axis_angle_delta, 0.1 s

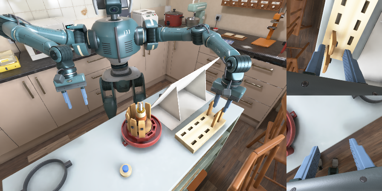R 484 -198 203, 30 6 -95, 18 -98 0, 55. L 586 415 163, 0 0 -100, -84 -54 0, 34. Base. Camera 996 3 617, -77 13 -63, 18 98 -2

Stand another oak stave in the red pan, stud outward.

right position: 0.0 0.0 0.0
left position: -0.2 0.8 0.1; rotation: 0.10 -0.01 -1.00 5.0
base: 0.0 0.0 0.0
